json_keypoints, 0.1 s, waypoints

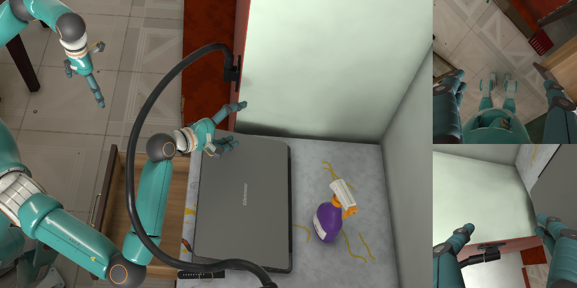R 642 -446 933, 95 -11 -31, -32 -11 -94, 103, tips 0 -60 146, 12 59 147, -12 59 147. L 438 -37 858, 0 0 -100, 0 -100 0, 126, tips 0 75 145, 12 -74 147, -12 -74 147. Camera 44 -980 2032, 39 39 -83, 75 -66 4
{"right": {"points": [528.1, -432.3, 969.4, 661.1, -438.9, 990.5, 622.1, -452.2, 874.9], "thumb": [0.0, -60.5, 145.5], "index": [11.5, 59.4, 146.9], "middle": [-11.5, 59.3, 147.2]}, "left": {"points": [437.8, -37.1, 977.6, 437.9, -110.5, 857.8, 437.9, 35.6, 857.4], "thumb": [0.0, 75.1, 145.4], "index": [11.5, -74.0, 146.6], "middle": [-11.5, -74.0, 146.6]}}

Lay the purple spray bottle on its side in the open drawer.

{"right": {"points": [533.0, -482.9, 960.3, 669.0, -475.9, 979.9, 621.9, -527.9, 865.4], "thumb": [0.0, -66.3, 145.5], "index": [11.5, 65.3, 146.9], "middle": [-11.5, 65.1, 146.3]}, "left": {"points": [437.7, -37.5, 978.2, 437.7, -110.5, 858.2, 437.7, 35.6, 858.2]}}
